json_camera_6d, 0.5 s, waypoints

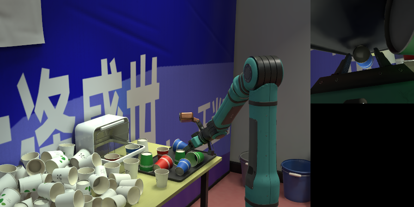R 163 234 2104, -59 51 63, -64 18 -75, 67. Camera 1462, 0 -97 -23
{"arm": {"position": [0.163, 0.234, 2.104], "rotation": [0.494, 0.840, -0.225, -0.641, 0.177, -0.747], "gripper": 0.067}}

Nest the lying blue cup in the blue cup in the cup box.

{"arm": {"position": [0.162, 0.215, 2.100], "rotation": [0.505, 0.832, -0.231, -0.634, 0.176, -0.753], "gripper": 0.067}}
